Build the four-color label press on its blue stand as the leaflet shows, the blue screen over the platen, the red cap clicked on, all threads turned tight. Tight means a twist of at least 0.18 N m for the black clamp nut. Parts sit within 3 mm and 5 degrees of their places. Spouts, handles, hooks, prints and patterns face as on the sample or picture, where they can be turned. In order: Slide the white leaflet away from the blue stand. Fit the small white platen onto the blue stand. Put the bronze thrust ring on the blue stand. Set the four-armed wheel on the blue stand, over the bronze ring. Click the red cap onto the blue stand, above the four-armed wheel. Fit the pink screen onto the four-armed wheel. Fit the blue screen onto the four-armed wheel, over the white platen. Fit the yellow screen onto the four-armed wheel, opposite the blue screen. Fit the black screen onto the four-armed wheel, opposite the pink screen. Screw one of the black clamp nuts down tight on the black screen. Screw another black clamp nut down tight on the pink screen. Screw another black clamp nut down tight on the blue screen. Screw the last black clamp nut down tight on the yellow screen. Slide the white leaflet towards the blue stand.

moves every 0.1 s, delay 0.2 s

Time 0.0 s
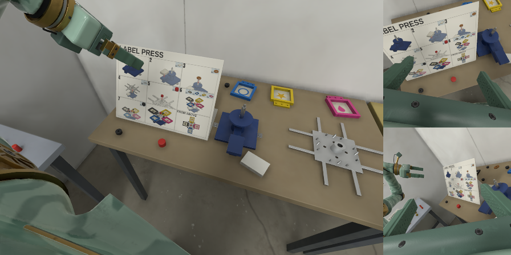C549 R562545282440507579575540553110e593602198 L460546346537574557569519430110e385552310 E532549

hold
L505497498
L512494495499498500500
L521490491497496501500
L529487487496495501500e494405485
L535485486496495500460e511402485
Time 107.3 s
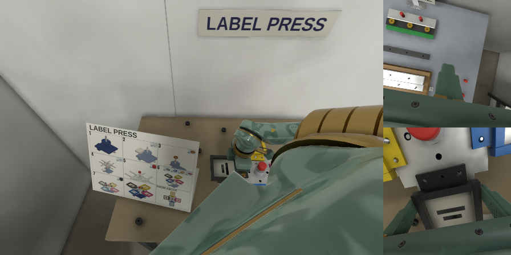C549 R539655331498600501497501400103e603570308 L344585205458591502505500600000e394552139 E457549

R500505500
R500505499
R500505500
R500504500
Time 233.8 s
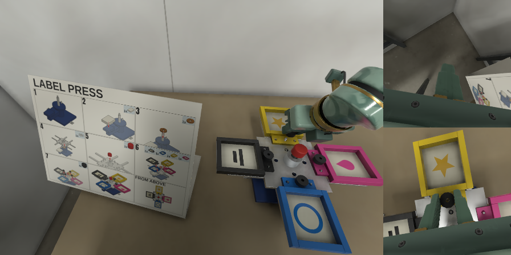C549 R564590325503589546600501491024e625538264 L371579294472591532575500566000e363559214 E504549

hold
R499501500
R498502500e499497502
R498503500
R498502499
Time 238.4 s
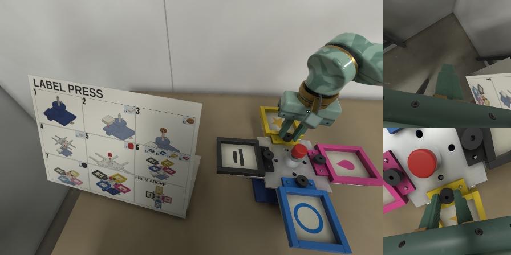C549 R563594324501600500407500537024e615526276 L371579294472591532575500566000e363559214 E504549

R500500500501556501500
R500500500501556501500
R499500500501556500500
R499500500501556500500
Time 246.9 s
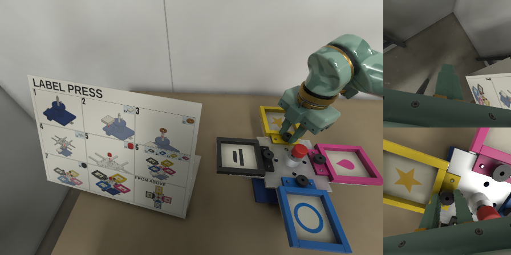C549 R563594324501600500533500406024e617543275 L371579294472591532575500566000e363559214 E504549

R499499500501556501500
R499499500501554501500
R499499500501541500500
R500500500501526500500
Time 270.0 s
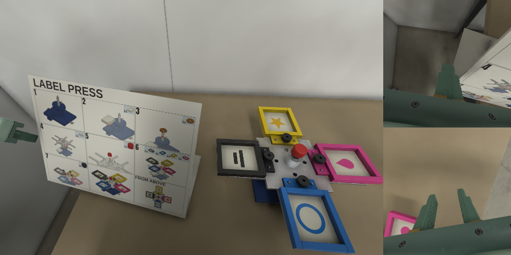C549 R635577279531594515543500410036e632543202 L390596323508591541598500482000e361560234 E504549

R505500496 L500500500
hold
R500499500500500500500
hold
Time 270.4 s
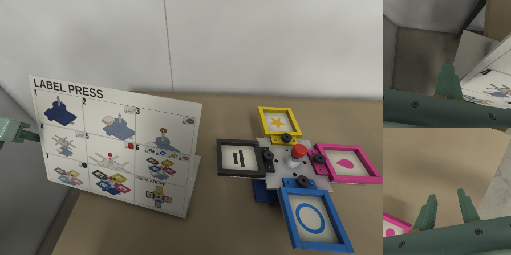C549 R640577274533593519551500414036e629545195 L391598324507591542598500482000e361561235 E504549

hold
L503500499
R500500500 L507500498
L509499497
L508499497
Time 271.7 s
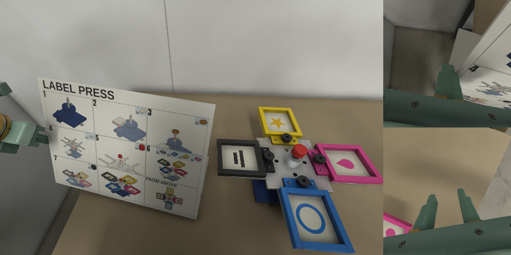C549 R640577275533593519551500414036e629545195 L401597322506590542598502483000e361557237 E504549

L513500496
L511499497
hold
hold
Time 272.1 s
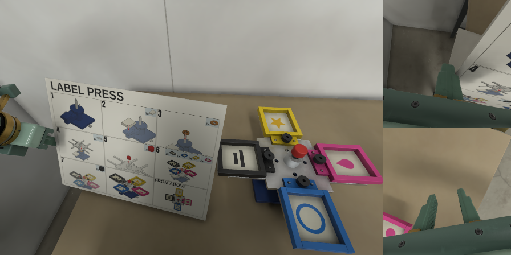C549 R640577275533593519551500414036e629545195 L407598320506590542598501483000e360554239 E504549

hold
hold
L504499499
L508499498
L512499497
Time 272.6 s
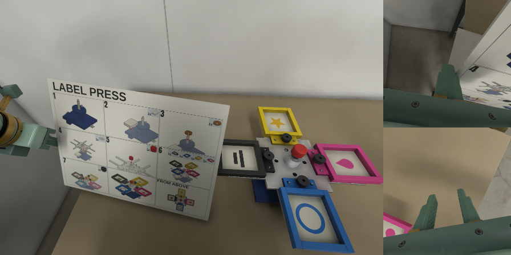C549 R640577275533593519551500414036e629545195 L408598320507591542598501482000e360553240 E504549

L513499497
L514499497
L516499496
L516499496
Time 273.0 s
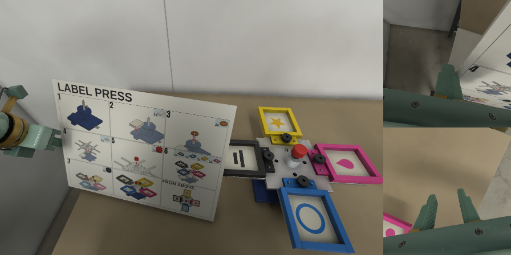C549 R640577275533593519551500414036e629545195 L411598319507591542598501482000e359548242 E504549

L517499495
L516499496
L514499497500501499500
L511500497
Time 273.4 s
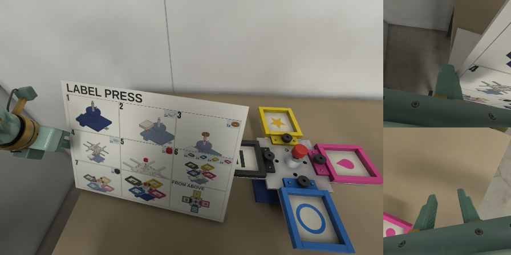C549 R640577275533592519551500414036e629545195 L417598318507591542598501483000e360532249 E504549

L508500498
L506500498
hold
hold
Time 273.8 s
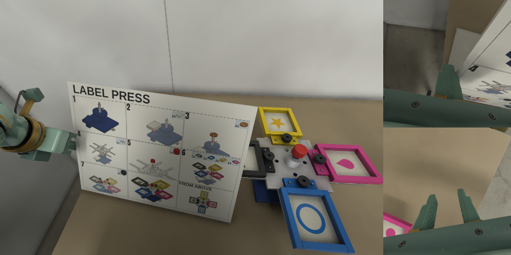C549 R640577275533593519551500414036e629545195 L421598317507591542598501482000e362525253 E504549

hold
L492496500
L484494500500499500500e490548474
L478492499500498500500e494580469
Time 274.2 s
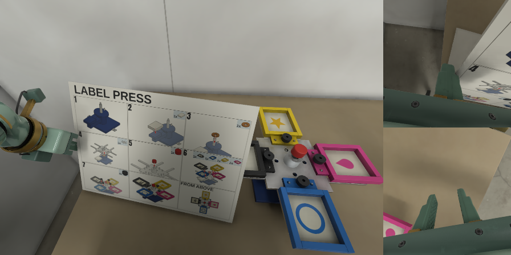C549 R640577275533593519551500414036e629545195 L422598316507591542598500482000e362525253 E504549

L474491495500496500512
L471487489500491500500
L468483483499486501517
L465480478499482501500
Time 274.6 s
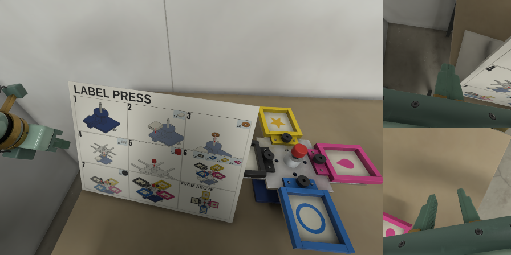C549 R640577274533593519551500414036e629545194 L414594316507590542599499484011e360553241 E504549

L464479475500480501516
L466480476500481501500
L471482479499483500516
L479487485499488500500
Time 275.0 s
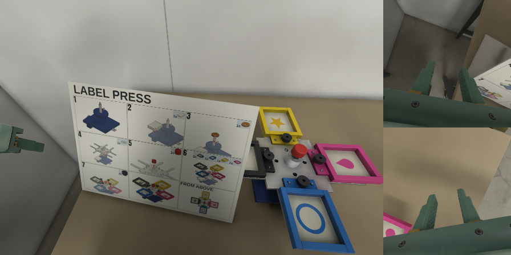C549 R640577274533593519551500414036e629545195 L400586308497590543600499508044e362564230 E504549

L486492491499492501500
L493496496
hold
hold
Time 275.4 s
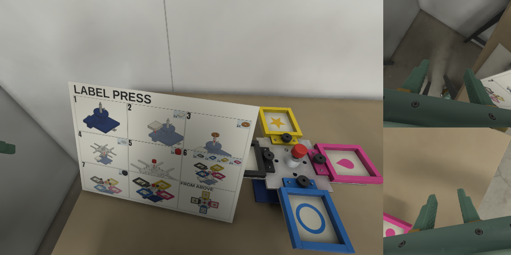C549 R640577274533593519551500414036e629545195 L391580301489591541597499526060e363564224 E504549

hold
hold
hold
hold
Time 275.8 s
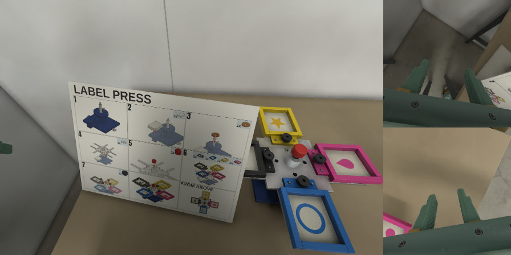C549 R640577274533593519551500414036e629545195 L390580301489591540596500527060e363563224 E504549

hold
hold
hold
hold
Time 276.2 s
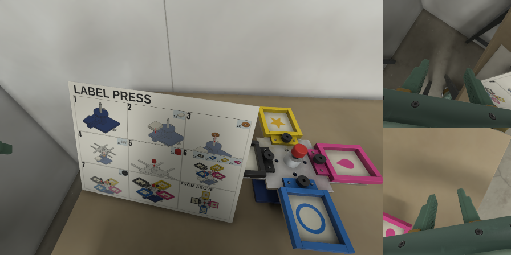C549 R640577274533593519551500414036e629545195 L390580301488591540596500527060e363563224 E504549

hold
hold
hold
hold
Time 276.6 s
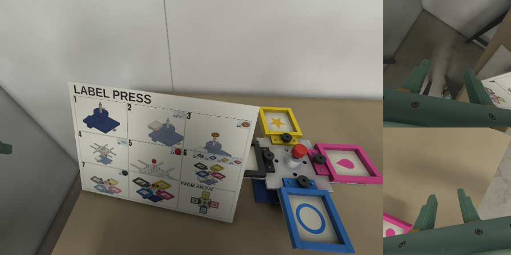C549 R640577274533593519551500414036e629545195 L390580301488591540596500527060e363563224 E504549

done
